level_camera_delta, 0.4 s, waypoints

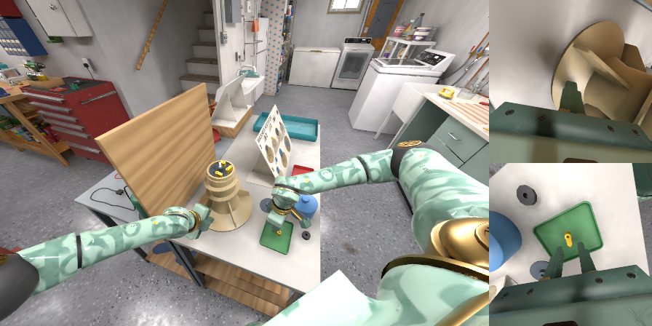R 121 575 308, 0 100 0, -57 0 -82, 28. L -138 604 348, 29 81 51, 40 -59 70, 0. Base. Head -26 41. Camera 1454, 0 65 76, 100 0 0

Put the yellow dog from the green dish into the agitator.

R502531502500500500499 L500502500500500500501 B500500500
